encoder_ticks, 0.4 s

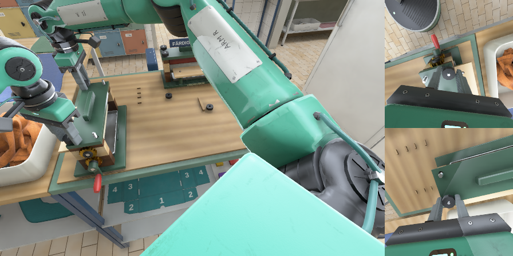R joints 111 15 -125 55 -57 79 156, 769 -168 160, 0 0 -100, -82 58 0, 29. L joints 94 13 -85 92 94 -95 -160, 555 -40 161, 0 -1 -100, 86 51 0, 34. Torso joints 629. Base. Head -44 47. Camera 115 -55 534, 49 -47 -74, -69 -72 0
3306,2223,629,2679,1399,2948,3824,29,3116,2196,1084,3100,3115,962,231,34,629,0,0,2048,1552,2585

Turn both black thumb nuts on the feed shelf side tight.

3295,2229,654,2677,1376,2959,3655,38,3119,2194,1082,3098,3114,960,404,38,629,0,0,2048,1552,2585
